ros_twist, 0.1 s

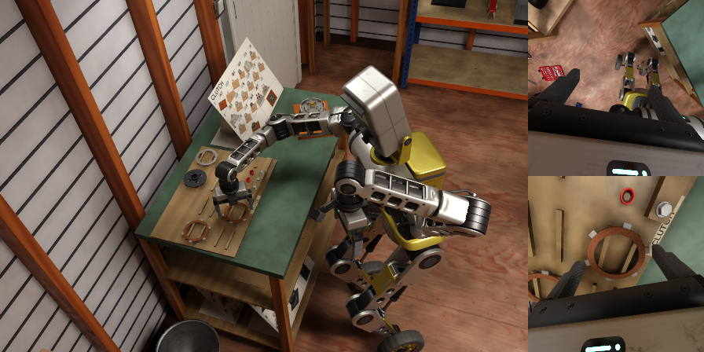R 514 -222 37, -1 0 -100, -100 7 1, 110. L 283 287 466, 0 0 -100, 0 -100 0, 110. Base. Camera 573 967 1527, -10 -66 -75, -96 26 -10

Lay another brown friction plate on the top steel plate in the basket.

right_twist: {linear: {x: 0.003, y: 0.000, z: -0.028}, angular: {x: 0.00, y: 0.00, z: 0.00}}
right_gripper: {position: 0.110}
left_twist: {linear: {x: 0.000, y: 0.000, z: 0.000}, angular: {x: 0.00, y: 0.00, z: 0.00}}
left_gripper: {position: 0.110}
cmd_vel: {linear: {x: 0.000, y: 0.000}, angular: {z: 0.00}}
